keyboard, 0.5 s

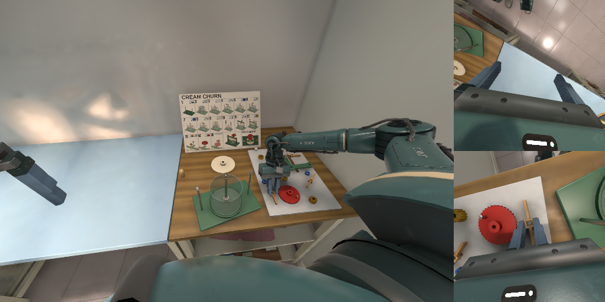R 187 529 358, 5 93 -37, -99 0 -13, 17. L -323 209 108, 0 100 0, -91 0 -42, 110. Base. Camera 1410, 0 66 75, 100 0 0

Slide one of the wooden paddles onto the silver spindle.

R> a1 r17 x17
